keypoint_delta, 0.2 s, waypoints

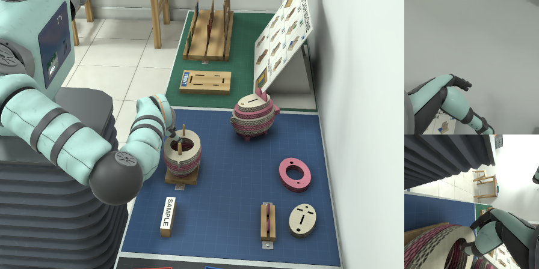R -80 793 1024, 48 85 19, -38 1 92, 16, tips 13 20 104, 13 60 105, 6 37 57. L 55 360 1289, 22 44 -87, -97 17 -16, 81, tips 13 10 103, 18 -89 104, 3 -89 105. Base. Camera 877, -1 61 79, 100 2 0

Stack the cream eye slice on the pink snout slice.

R501500500497500504500500496t501500500i500499500m500500500 L500500500500500500500500500 B500500500
